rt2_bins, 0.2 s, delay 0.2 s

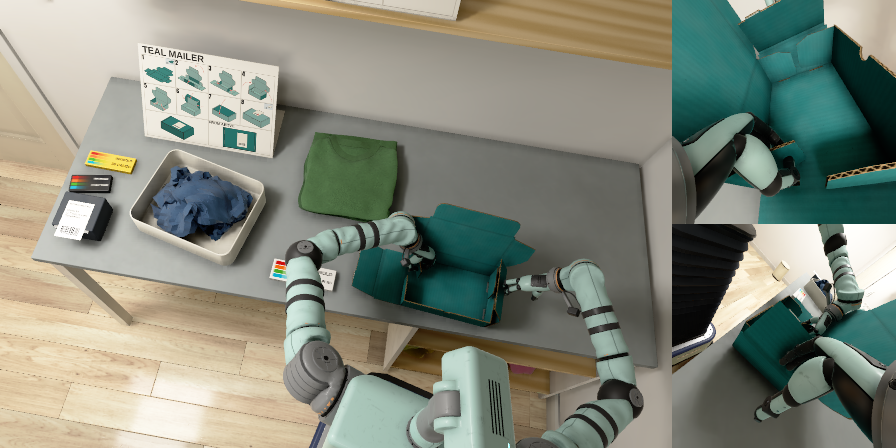R 527 -179 106, 0 -1 -100, -15 99 -1, 61, tips 13 0 106, 18 73 106, 3 75 105. L 515 93 27, -32 -4 -95, -55 82 15, 0, tips 15 -28 90, 17 -39 89, 5 -39 53. Base. Camera -124 168 1496, 41 13 -90, 39 -92 5

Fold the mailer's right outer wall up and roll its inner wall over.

0 130 141 120 140 129 128 26 128 128 128 128 128 128 128 131 128 128 128 128 128 128 128 255 128 128 128 127 127 129 128 128 128 128 128 128
